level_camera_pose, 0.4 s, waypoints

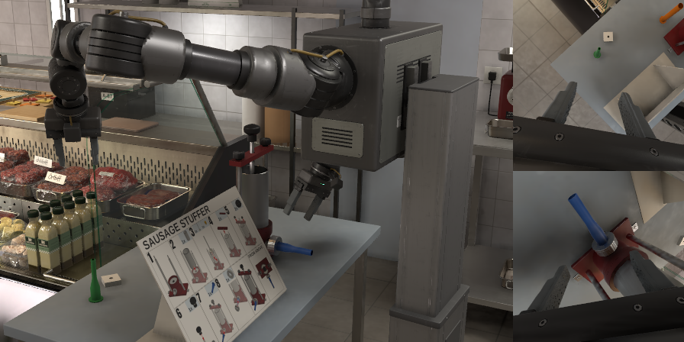R 116 698 1874, -47 88 -10, -65 -42 -64, 85. L -388 430 1494, -5 93 37, 99 0 14, 60. Base. Camera 842, 0 29 96, 100 0 0
R529674718453588490435458436085 L403607623495593537599500514060 B500500500

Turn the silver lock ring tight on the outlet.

done
